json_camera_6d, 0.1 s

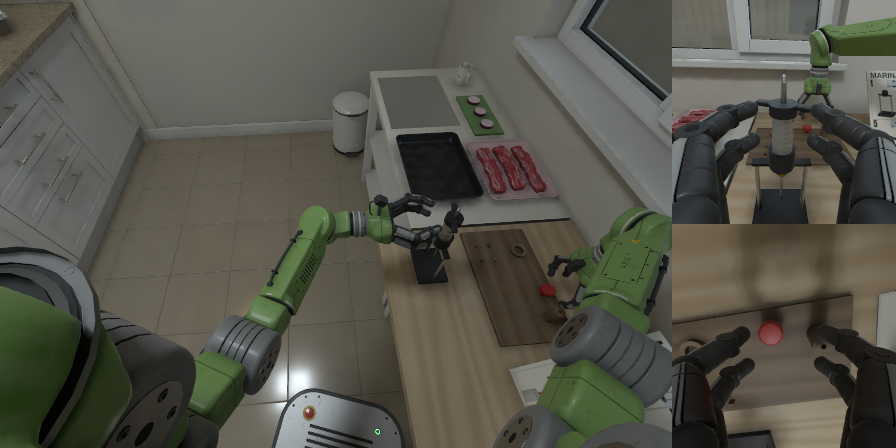R 573 159 764, 4 57 82, -6 82 -57, 64, tips 19 -40 147, 18 40 147, -18 40 147, -18 -40 147. L 215 -8 698, 100 -5 3, 6 82 -57, 50, tips 18 33 147, 18 -33 146, -18 -33 146, -18 33 146. Base. Camera 814, 0 -57 -82
{"right": {"position": [0.573, 0.159, 0.764], "rotation": [0.997, 0.022, -0.069, -0.058, 0.820, -0.570], "gripper": 0.064, "thumb": [0.019, -0.040, 0.147], "index": [0.018, 0.040, 0.147], "middle": [-0.018, 0.040, 0.147], "ring": [-0.018, -0.040, 0.147]}, "left": {"position": [0.215, -0.008, 0.698], "rotation": [-0.003, -0.567, -0.824, 0.056, 0.822, -0.566], "gripper": 0.050, "thumb": [0.018, 0.033, 0.147], "index": [0.018, -0.033, 0.146], "middle": [-0.018, -0.033, 0.146], "ring": [-0.018, 0.033, 0.146]}, "base": [0.000, 0.000, 0.000]}

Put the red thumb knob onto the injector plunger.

{"right": {"position": [0.572, 0.156, 0.785], "rotation": [0.999, -0.043, 0.020, 0.047, 0.824, -0.564], "gripper": 0.064, "thumb": [0.019, -0.040, 0.147], "index": [0.018, 0.041, 0.146], "middle": [-0.018, 0.040, 0.147], "ring": [-0.018, -0.040, 0.147]}, "left": {"position": [0.215, -0.008, 0.698], "rotation": [-0.003, -0.566, -0.824, 0.055, 0.823, -0.565], "gripper": 0.050, "thumb": [0.018, 0.033, 0.147], "index": [0.018, -0.033, 0.146], "middle": [-0.018, -0.033, 0.146], "ring": [-0.018, 0.033, 0.146]}, "base": [0.000, 0.000, 0.000]}
